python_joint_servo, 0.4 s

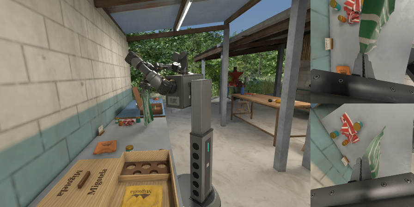R joints 120 17 -107 75 -65 30 29, 643 -98 445, 18 34 -92, -77 -53 -35, 2. L joints 133 16 -110 124 -71 10 138, 486 131 410, 38 5 -92, -77 -53 -35, 2. Torso joints 819. Base. Camera -690 1132 602, 69 -70 -19, -71 -70 -5
right.servo_j([2.091, 0.304, -1.872, 1.303, -1.129, 0.525, 0.513])
right.gripper.move(0.002)
left.servo_j([2.324, 0.281, -1.915, 2.159, -1.236, 0.171, 2.401])
left.gripper.move(0.002)
torso.move(0.819)
base.move(0.000, 0.000, 0.000)

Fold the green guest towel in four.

right.servo_j([2.109, 0.299, -1.857, 1.305, -1.131, 0.520, 0.532])
right.gripper.move(0.000)
left.servo_j([2.376, 0.298, -1.947, 2.166, -1.210, 0.188, 2.363])
left.gripper.move(0.001)
